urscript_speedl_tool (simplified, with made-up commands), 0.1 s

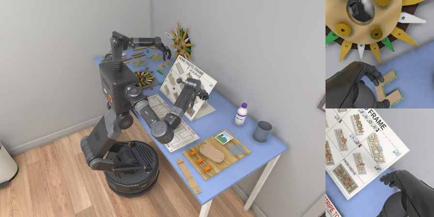R 214 860 1044, 0 100 0, 63 1 78, 96, tips 15 -12 123, 21 106 124, 4 106 125, -13 107 122, -28 104 102. L 39 991 1848, 0 100 0, -69 0 -72, 38, tips 15 -20 124, 24 -73 125, 6 -73 126, -10 -40 66, -21 -40 59. Base. Camera 1068, 0 66 75, 100 0 0

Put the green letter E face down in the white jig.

right: speedl(in_tool([0.000, 0.000, 0.000, 0.00, 0.00, 0.00]), a=5)
right: rq_move(0)
right: set_thumb([0.000, 0.000, 0.000])
right: set_index([0.000, 0.000, 0.000])
right: set_middle([0.000, 0.000, 0.000])
right: set_ring([0.000, 0.000, 0.000])
right: set_little([0.000, 0.000, 0.000])
left: speedl(in_tool([-0.006, 0.007, 0.123, 0.00, 0.00, 0.00]), a=5)
left: rq_move(154)
left: set_thumb([0.000, 0.000, 0.000])
left: set_index([0.000, 0.000, 0.000])
left: set_middle([0.000, 0.000, 0.000])
left: set_ring([0.000, 0.000, 0.000])
left: set_little([0.000, 0.000, 0.000])
set_base([0.000, 0.000, 0.00])
